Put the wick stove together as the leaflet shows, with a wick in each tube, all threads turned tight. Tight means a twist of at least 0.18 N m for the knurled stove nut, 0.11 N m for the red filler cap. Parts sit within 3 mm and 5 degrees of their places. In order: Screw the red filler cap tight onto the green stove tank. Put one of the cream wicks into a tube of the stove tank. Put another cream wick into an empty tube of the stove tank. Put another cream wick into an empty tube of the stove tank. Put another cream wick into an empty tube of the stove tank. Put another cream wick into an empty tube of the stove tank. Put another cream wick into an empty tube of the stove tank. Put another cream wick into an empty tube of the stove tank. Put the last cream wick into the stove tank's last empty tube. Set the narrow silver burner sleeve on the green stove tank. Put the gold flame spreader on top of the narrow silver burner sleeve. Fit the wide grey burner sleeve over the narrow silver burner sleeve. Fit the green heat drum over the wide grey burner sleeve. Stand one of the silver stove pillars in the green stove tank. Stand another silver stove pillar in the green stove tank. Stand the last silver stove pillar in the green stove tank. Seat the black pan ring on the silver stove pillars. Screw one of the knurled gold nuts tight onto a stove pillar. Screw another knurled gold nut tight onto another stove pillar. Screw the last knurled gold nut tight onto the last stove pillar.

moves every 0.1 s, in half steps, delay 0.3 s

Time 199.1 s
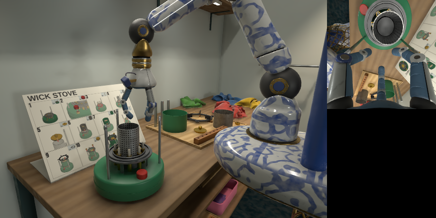C515 R488551410500600500439500579048t500469647i528516647m472516647e559448421

R561530587t500502500i497499500m503498500
R561530587t500505499i494497499m506496498
R562530589t500499500i501500500m499500500
R562528589t500503500i496498499m504498499
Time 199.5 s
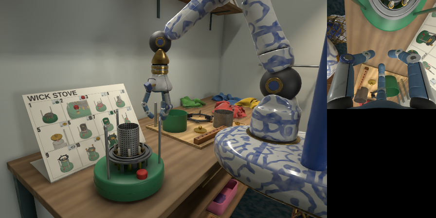C515 R501558429500600500439500579033t500475646i522512645m479512646e567446425

R562528589t500498502i503501502m496502502
R562528589t500499501
R562528589
R563530588502498499500
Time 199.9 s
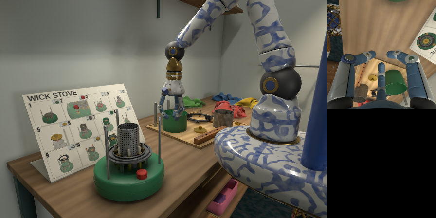C515 R515564448500600499438500579029t500477646i519511645m482510645e571446430

R561530587e522516547
R561528587e525518550
R562528589
R562530589
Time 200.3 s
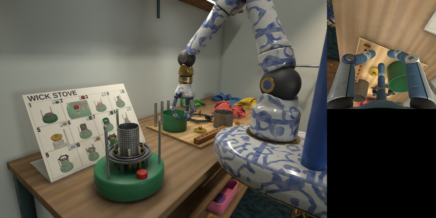C515 R529571467500600499438501578033t500475647i521512647m479512647e576449439

R561532587
R557536578
R549538569
R534536549
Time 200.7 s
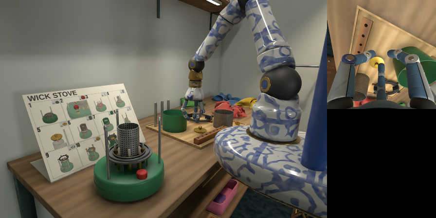C515 R542577486500600499437501578034t500475647i522512647m478512647e581454451

R518530527503500501500
R507516510
hold
hold
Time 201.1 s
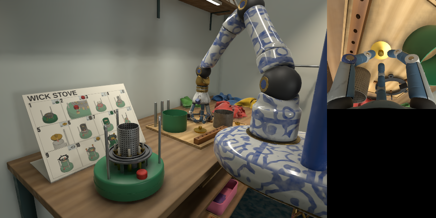C515 R552585499500600499438501578034t500475647i522512647m478512647e584460459

hold
hold
R499514498t500505500i495498500m504498500
R497526497
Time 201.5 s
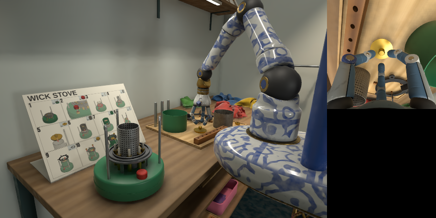C515 R552587500500600500437500578034t500475647i522512647m478512647e584461460

R497528497t500505500i495497500m505498500
R498524496t500505500i495497500m505498500
Rt500505500i495497500m504498500
R499504498t500505500i495497500m504497500
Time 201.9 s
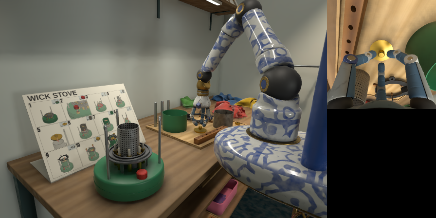C515 R552590499500600500437500578026t500479647i518511647m481511647e582463462

Rt500505500i495497500m504497500
Rt500500499i495497500m501499500
Rt500502499i496498498m504498498
R500498500t500506497i492496495m508495495
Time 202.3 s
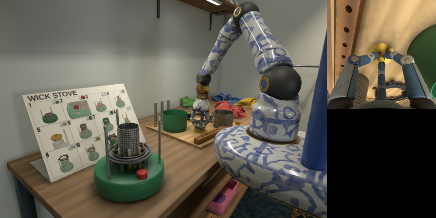C515 R551593499500600500437500578015t500485647i513507647m485508647e581464463

R502488499t500509496i490495493m511494494
R498476496t500507497i492496495m508496496
R488462481500498500500
R474452463i492495496m508495496
R458450442t500507497i491495495m509494495
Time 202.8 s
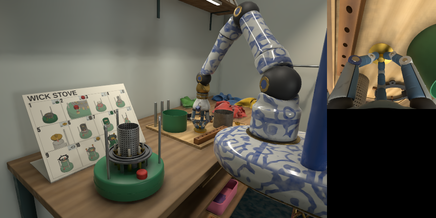C515 R552591499500600500437500578013t500485646i511507647m486508647e582462461

R447452427t500508496i490494494m511494494e484464446
R442454418i489494494m511493494e484466446
R440456415e482470447
R440460415e482474447
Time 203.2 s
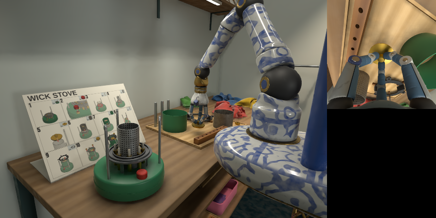C515 R545581489500600500437500577013t500485646i512507647m486508647e579454450

R439462413e483480449
R438462415497498499500
R439462413
R437464414
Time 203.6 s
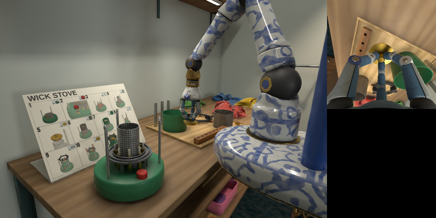C515 R532572471500600501437499578013t500486646i511507646m486508646e576448438

R437466414
R439466413
R439464413
R439464413498498501500
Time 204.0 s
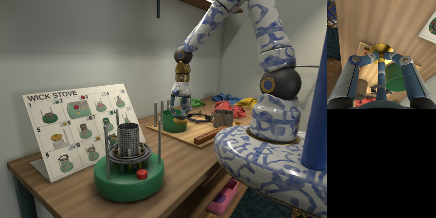C515 R518564453501600501436500577013t500486646i511507646m486508646e572445429

R437466414
R437466414
R439464413
R439464413e467510494
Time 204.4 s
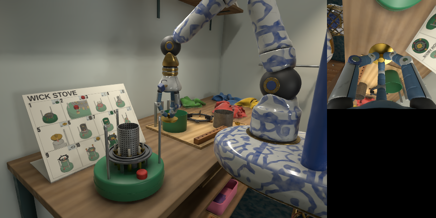C515 R505557434501600501436500577013t500486646i511507646m486508646e568445423

R439466413
R439470413
R440472415498498501500
R445480421
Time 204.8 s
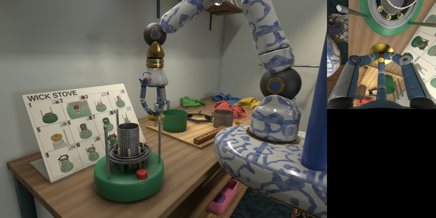C515 R491549415501600501436500577013t500486646i511507646m486508646e560447421

R452490433
R468504455
R484516478
R495512493
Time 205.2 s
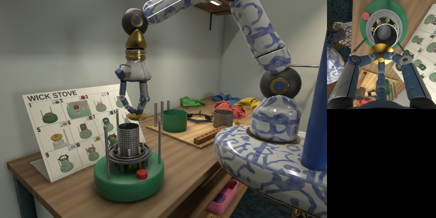C515 R478544397501600501435500576013t500486646i511507646m486508646e549452418

hold
hold
hold
hold
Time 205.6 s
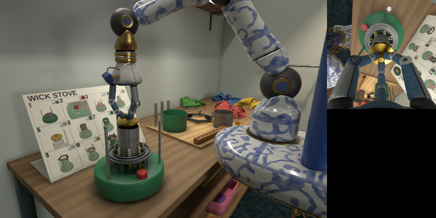C515 R475546393500600501435500576013t500486646i511507646m486508646e546454417

R501510497501500497500
R501520497504500494500
R499522498502500495500
R500516500
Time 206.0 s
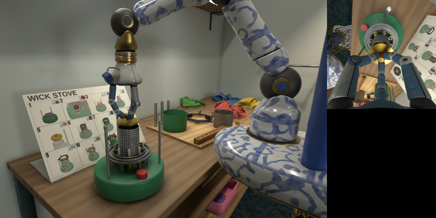C515 R475547393501600501435500576013t500486646i511507646m486508646e546454417

R501508502
hold
hold
R500502500t500504498i495497497m506496497
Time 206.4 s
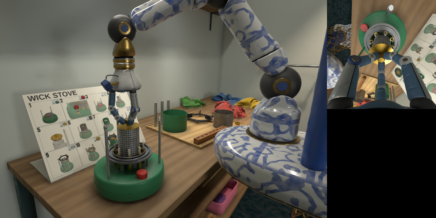C515 R475550392503600502435501576013t500486646i511507646m486508646e543455417

R500500500t500501500i500500501m501500500
Rt500499500i501501500m499501500
R500496500t500498500i501501500m499501500
R500482500i502501499m498501499
R503468503t500497500i502501500m498501500
R515468515t500492500i509505500m493504500
R529478533t500486500i513507500m489507500e534482514
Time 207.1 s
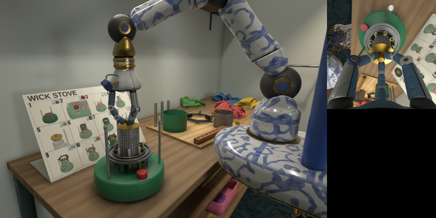C515 R475549392503600502435501576017t500483646i513508647m485509647e544455417

R545488555t500483500i516509500m485509500
R561498572t500481500i517510500m483509500
R568504580t500481500i517510500m483510500
R569508581t500482500i517510500m483510500
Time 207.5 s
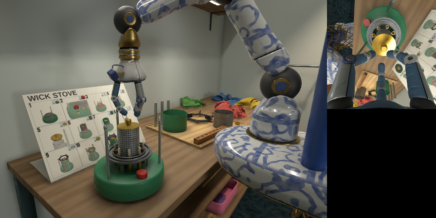C515 R481544399503600502435501576042t500470646i524514646m475515646e552451419

R570510583502502499500t500482500i517510500m483510500
R572512583t500482500i517510500m483510500
R572514583t500483500i516509500m485509500
R572514583t500489500m490505500
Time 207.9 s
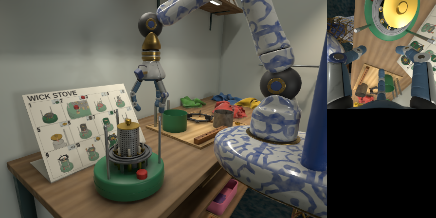C515 R496545417502600501436501576088t500448647i544525647m455526647e566444418

R570514583500500500500
R569514581
R572516583502502499500
R569516581
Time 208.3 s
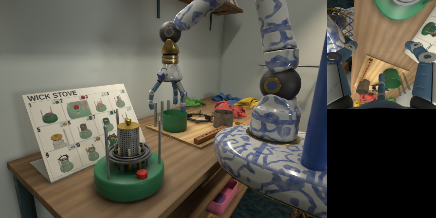C515 R512548434502600501436501577121t500431647i559534647m441534647e576441415

R570516583
R572518583
R572518583
R570518583502500499500
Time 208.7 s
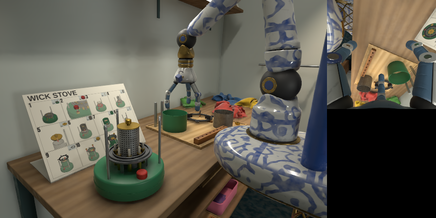C515 R527552452502600500436501577122t500431647i560534647m440534647e581441416

R570518583
R569518581502502499500
R570518583
R570518583e517512551
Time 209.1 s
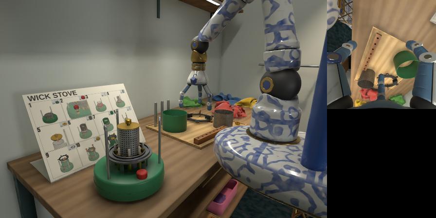C515 R543556470501600500436501577122t500431647i560534647m440534647e583442421

R570520583
R570520583
R570522583
R569522581503502501500
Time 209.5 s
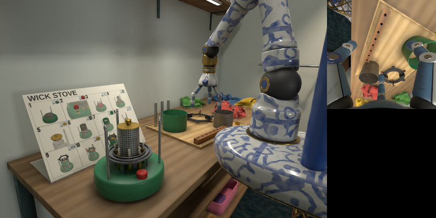C515 R559560487501600500437501578122t500431647i560534647m440534647e586444432

R569522581
R569524581
R565526577
R557526567
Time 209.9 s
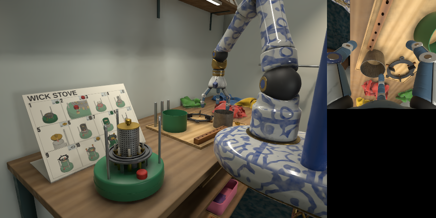C515 R574565504500600500438500578122t500431647i560534647m440534647e591450445

R540524548
R523522529
R509512516
hold
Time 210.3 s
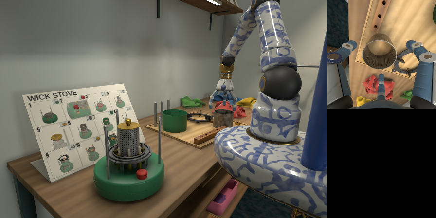C515 R586571518500600500437500578122t500431647i560534647m440534647e596457455

R500500500500500500500
hold
hold
R499520498t500504500i498499500m502500500
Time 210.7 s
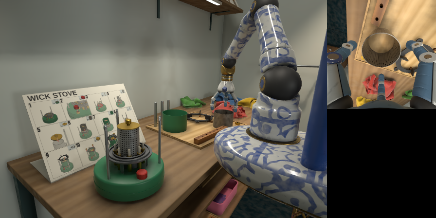C515 R588572520501600500437500578122t500431647i560534647m440534647e596458457

R498540496t500506500i496498500m504498500
R499546498
R499536498501502502500i496498500m503498500
R499520498i496498500m503498500
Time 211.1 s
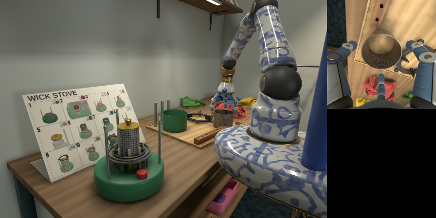C515 R588577520501600500438500578118t500434647i558533647m442534647e596460459

R500506500500500500500t500501500m504498500
Rt500502500i496498500
Rt500503500i496498500m504498500
Rt500503500i501500500m499500500
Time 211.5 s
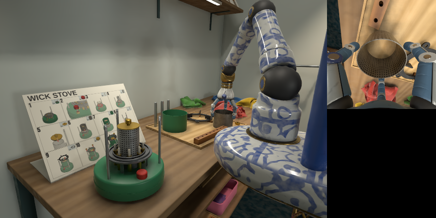C515 R588582520500600500438500578110t500437647i554531647m446531647e596462462

Rt500503500
Ri494497500m505497500
R500496500t500509500i485492500m514492500
R500488500t500515500i477487499m522487499
R499472498t500517500m522488499
R497446497
R492420492
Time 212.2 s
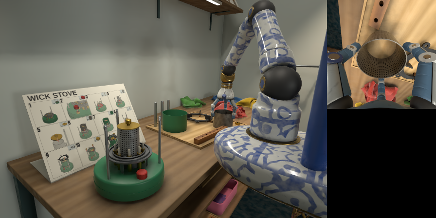C515 R588581520500600500438500578105t500440647i552530647m447530647e596462461

R483406481i479488499
R473406466
R454426448
R439448432
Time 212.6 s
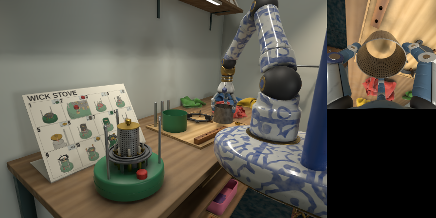C515 R586568518500600501438500579104t500440647i552530647m448529647e595454452

R432464422
R431472419
R428476417
R428476417i480487499m521488499
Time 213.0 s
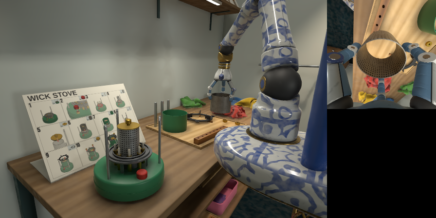C515 R576553506500600501438499579104t500440647i552530647m448529647e590446437

R428476417
R427474416
R427474416
R428476417
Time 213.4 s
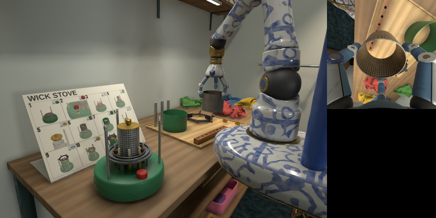C515 R560548489500600501438499579104t500440647i552529647m448529647e587442423

R428476417496500502500
R428476417
R428476417
R428476417m520487499
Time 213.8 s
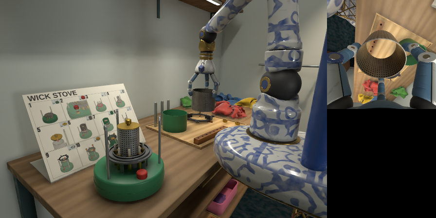C515 R544543471500600501438499579104t500440647i552529647m448529647e586440412

R428476417
R428474417
R427474416
R428476417
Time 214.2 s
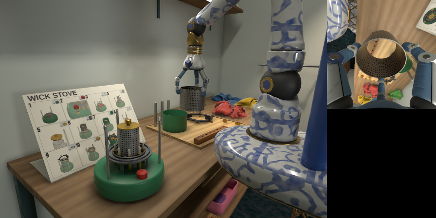C515 R529538454500600501438499579104t500440647i552529647m448529647e585439406

R426474418
R428474417496502502500
R428476417
R428476417e460510543
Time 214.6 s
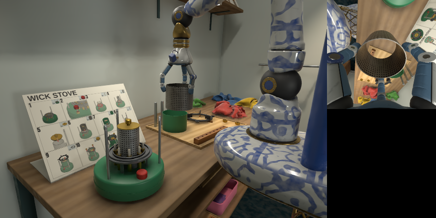C515 R513532436500600501438499579104t500440647i552529647m448529647e583440407

R428474417e450514547
R429474419e443518539
R430476417
R431480419498500501500i480486499m520487499
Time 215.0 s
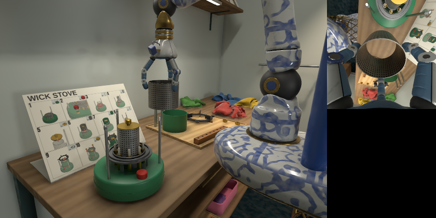C515 R498527418500600501439499579104t500440647i552529647m448529647e574442415

R437496427
R446520440
R462554457
R478580474
